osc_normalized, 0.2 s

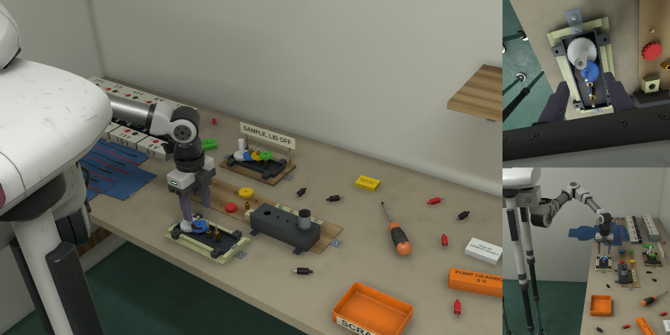R 621 -1 84, -1 -1 -100, 99 -14 -1, 52. Camera -229 -677 892, 72 44 -55, 49 -87 -6

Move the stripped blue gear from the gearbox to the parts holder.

[-0.001, 0.001, -0.104, 0.000, 0.000, 0.000, 0.05]
